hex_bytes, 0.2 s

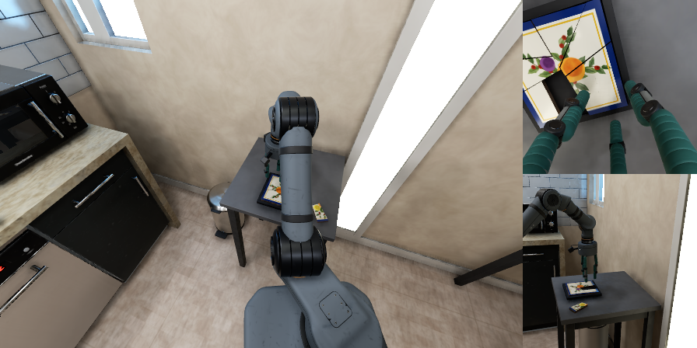R 62 668 608, -1 100 4, -99 -1 -12, 57. Base. Camera 1548, 0 74 67, 100 0 0

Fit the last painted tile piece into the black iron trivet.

9376F77717EB6838E88DD800800800
